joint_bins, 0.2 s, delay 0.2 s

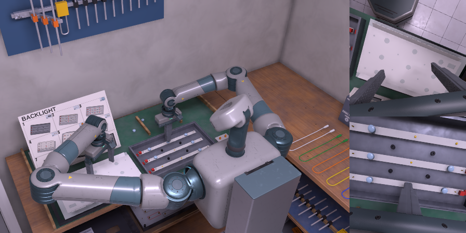R joints 95 20 -102 99 -87 79 -102, 583 -35 49, 0 0 -100, -1 100 0, 0. L joints 111 66 -107 123 -83 87 -94, 483 362 129, 0 0 -100, -50 87 0, 128. Torso joints 646. Base. Camera -651 701 1393, 65 -41 -64, -51 -86 2

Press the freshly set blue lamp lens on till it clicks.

126 128 127 127 126 127 128 0 128 128 128 128 128 128 128 255 128 128 128 128
